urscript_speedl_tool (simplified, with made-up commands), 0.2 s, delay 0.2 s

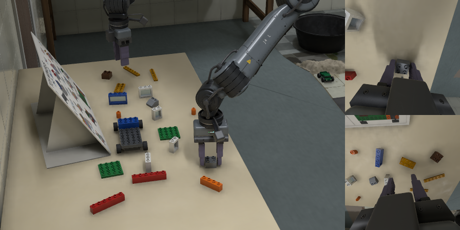R -200 798 1791, 0 100 0, -46 0 89, 45. L 85 907 1316, 0 100 0, 100 0 1, 39. Base. Camera 925, -1 50 87, 100 3 0

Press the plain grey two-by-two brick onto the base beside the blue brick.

right: speedl(in_tool([0.000, 0.000, 0.000, 0.00, 0.00, 0.00]), a=5)
right: rq_move(134)
left: speedl(in_tool([0.001, -0.002, -0.015, 0.00, 0.00, 0.00]), a=5)
left: rq_move(205)
set_base([0.000, 0.000, 0.00])
